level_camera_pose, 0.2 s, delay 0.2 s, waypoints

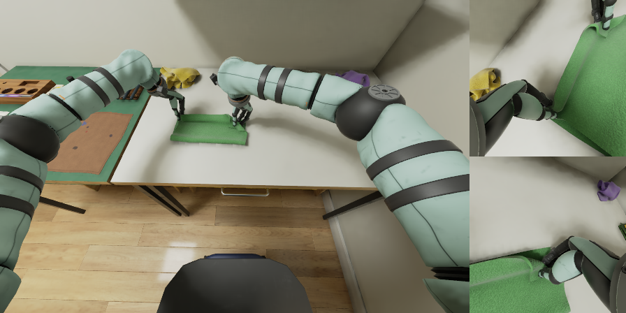R 8 419 410, -34 93 -14, 78 36 51, 1, tips 10 30 104, 17 42 104, 5 46 105. L -207 423 446, 0 94 -35, -48 -30 -82, 0, tips 11 -34 106, 19 -43 106, 3 -42 106. Base. Head 0 41. Camera 1223, 0 85 53, 100 0 0
R502605353466593486578536551001t500500500i500500500m500500500 L448606361500594465452470418000t500500500i500500500m500500500 B500500500 E500500

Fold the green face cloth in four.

R502605353466593486578536551044t504479500i501529500m498522499 L448606361500594466452470418037t502521498i499477499m500477498
